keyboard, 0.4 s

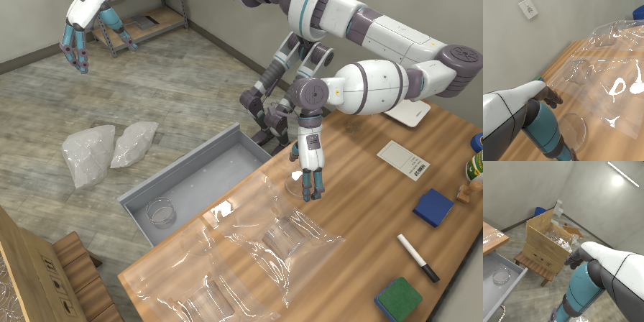R -351 402 630, 0 100 0, -75 0 -67, 119, tips 21 -14 152, 30 130 154, 6 130 155. L 188 680 432, 0 100 0, -23 0 97, 119, tips 21 14 152, 30 -130 153, 6 -130 155. Camera 1544, 1 81 58, 100 -1 0

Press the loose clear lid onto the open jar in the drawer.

L> d1 f8 s1
